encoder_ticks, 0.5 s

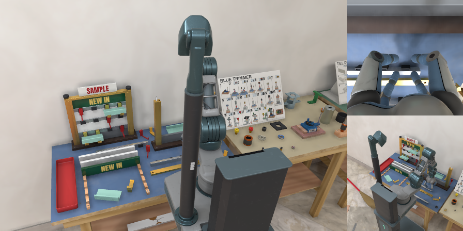R joints 12 -6 29 138 0 13 126, 479 -61 45, 0 0 -100, -67 -74 0, 51, tips 0 -35 158, 35 0 158, 0 35 158, -35 0 158. Torso joints 593. Base. Camera -700 415 1096, 80 -24 -55, -28 -96 2
2185,1980,2373,3619,2046,2201,3486,51,0,-35,158,35,0,158,0,35,158,-35,0,158,593,0,0,2048

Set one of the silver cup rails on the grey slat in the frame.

2179,1984,2451,3598,2046,2146,3488,31,0,-22,158,23,0,158,0,27,157,-25,0,158,591,0,0,2048
